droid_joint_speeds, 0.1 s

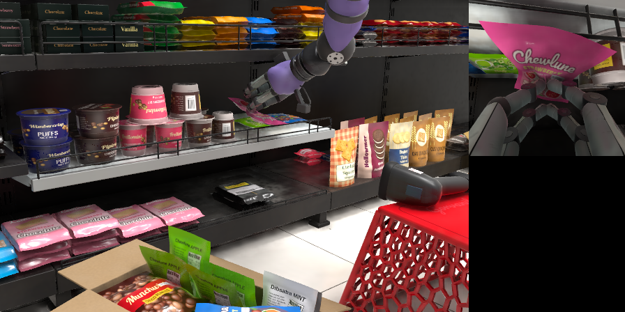R joints -9 68 -28 81 -40 -38 -39, 836 -46 355, 84 15 -52, -17 99 0, 1, tips 18 -9 148, 18 9 148, -18 5 148, -18 -6 148. Torso joints 52. Camera -44 678 515, 77 -59 -25, -60 -80 1

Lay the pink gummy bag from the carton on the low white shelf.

[0.10, 0.27, 0.07, -0.45, -0.07, 0.16, 0.13, 1.00, 0.000, 0.000, 0.000, 0.000, 0.000, 0.000, 0.000, 0.000, 0.000, 0.000, 0.000, 0.000, 0.000]
